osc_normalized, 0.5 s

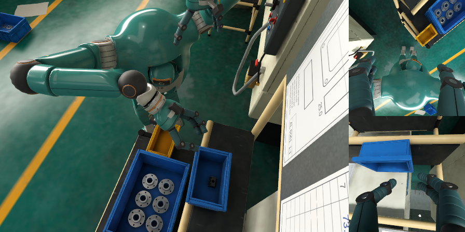R 562 -106 387, 63 49 -60, -67 74 -11, 44, tips 0 -31 146, 12 30 147, -12 30 147. L 302 40 514, 0 0 -100, 0 -100 0, 126, tips 0 75 145, 12 -74 147, -12 -74 147. Camera 785 -300 956, -47 25 -84, 47 88 0

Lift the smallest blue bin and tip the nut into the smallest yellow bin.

[0.210, 0.247, -0.218, 0.000, 0.004, -0.014, 0.78, 0.000, 0.121, -0.042, 0.000, -0.086, -0.027, 0.000, -0.086, -0.027, 0.000, 0.000, 0.000, 0.000, 0.000, 0.000, -1.00, 0.000, 0.000, 0.000, 0.000, 0.000, 0.000, 0.000, 0.000, 0.000]
